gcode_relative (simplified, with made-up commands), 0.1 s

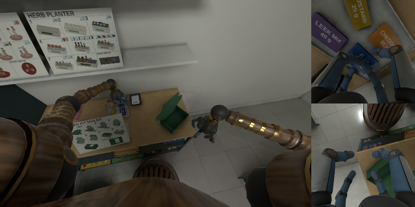R 407 -301 212, 0 0 -100, 71 71 0, 80, tips 0 -50 179, 50 0 179, 0 50 179, -50 0 179. L 748 457 25, 1 0 -100, -37 93 0, 79, tips 0 49 179, 8 0 164, 0 -50 179, -7 0 164. Base. Head 5 55. Camera 109 6 966, 57 5 -82, 9 -100 0

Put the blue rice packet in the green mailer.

T1 G91 G1 X0.0 Y0.0 Z0.0 A0.0 B0.0 C0.0 S79.5
T2 G91 G1 X0.0 Y0.0 Z0.0 A0.0 B0.0 C0.0 S78.1
T2 M100 (thumb) 0.0 -2.1 1.0
T2 M100 (middle) 0.0 1.6 0.5
